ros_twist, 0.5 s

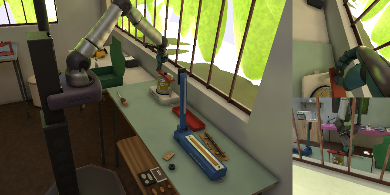R 634 205 201, -1 0 -100, 59 81 -1, 22, tips 14 28 124, 24 65 125, 6 65 125, -9 40 59, -21 40 54. Base. Camera -116 -1079 803, 40 77 -50, 90 -44 3

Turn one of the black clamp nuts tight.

twist: {linear: {x: -0.002, y: -0.001, z: -0.004}, angular: {x: 0.00, y: 0.00, z: -1.49}}
gripper: {position: 0.007}
thumb: {thumb_x: 0.000, thumb_y: 0.000, thumb_z: 0.000}
index: {index_x: 0.000, index_y: 0.000, index_z: 0.000}
middle: {middle_x: 0.000, middle_y: 0.000, middle_z: 0.000}
ring: {ring_x: -0.002, ring_y: 0.003, ring_z: -0.005}
little: {little_x: -0.001, little_y: 0.002, little_z: -0.002}
cmd_vel: {linear: {x: 0.000, y: 0.000}, angular: {z: 0.000}}
